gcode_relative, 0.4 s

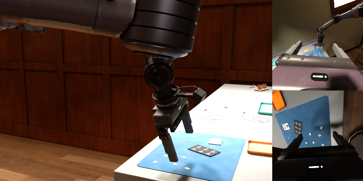R 548 -375 74, 37 -13 -92, -93 -5 -36, 107. L 520 45 401, -10 -99 -7, -92 12 -38, 110. Camera -146 -679 340, 83 53 -17, 54 -84 0

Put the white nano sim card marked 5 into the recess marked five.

T1 G91 G1 X6.5 Y-11.6 Z-35.3 A7.3 B16.2 C-15.1 S45.8
T2 G91 G1 X0.9 Y-0.4 Z-0.4
